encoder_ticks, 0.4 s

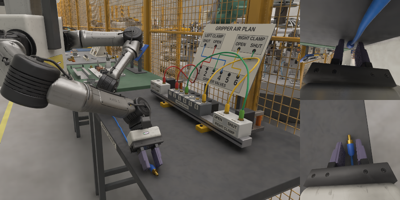R joints 84 52 -112 100 39 -87 -56, 557 -415 22, 34 -64 -69, -88 -47 0, 28. L joints 94 8 -127 120 107 -86 42, 272 110 22, -32 60 -74, -88 -47 0, 28. Torso joints 288. Base. Camera 589 -998 409, -6 95 -31, 100 7 0
3001,2640,774,3187,2491,1055,1408,28,3120,2140,605,3412,3265,1067,2532,28,288,0,0,2048

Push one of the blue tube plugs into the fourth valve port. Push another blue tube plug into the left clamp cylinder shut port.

3001,2641,773,3188,2490,1056,1406,0,3120,2140,605,3412,3265,1067,2532,0,288,0,0,2048
